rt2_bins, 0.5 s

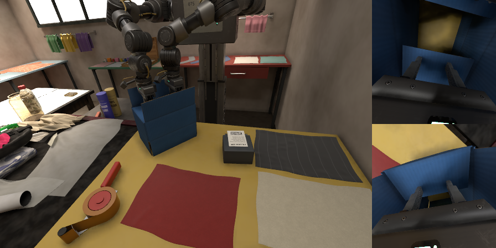R 598 -151 996, 0 0 -100, -67 -75 0, 60. L 498 -59 996, 0 0 -100, -67 -75 0, 60. Base. Camera 1218 267 1366, -78 -31 -54, -32 95 -8

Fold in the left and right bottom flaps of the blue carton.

0 127 129 136 128 128 128 116 129 128 136 128 128 128 116 128 128 128
